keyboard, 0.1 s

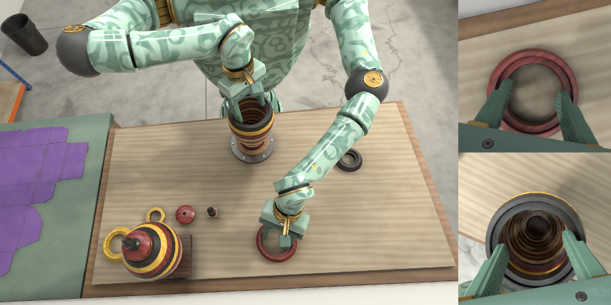R -12 609 415, 13 98 -16, -78 0 -62, 65. L 44 785 109, -16 91 -38, -91 1 42, 53. Base. Camera 1679, -10 90 43, 99 11 0

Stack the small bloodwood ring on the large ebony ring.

R> s1 x10 L> z2
